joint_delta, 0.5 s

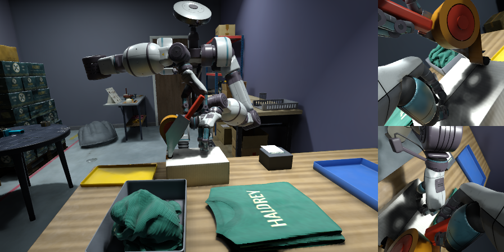R joints 87 46 -80 118 71 -73 -27, 602 -89 305, 38 -33 -86, 2 94 -35, 17, tips 19 41 152, 29 77 154, 6 80 155. L joints 24 20 -37 119 10 -68 21, 591 -25 133, 24 -11 -96, -87 42 -27, 14, tips 21 -40 153, 30 -74 154, 6 -75 154. Torso joints 561. Base. Camera 1473 -172 473, -96 8 -26, 9 100 -3

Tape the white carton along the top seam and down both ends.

R494497501496504508502485t512528490i500485495m500485494 L478500501512468532510501t501500500i500500500m500499500 B500500500
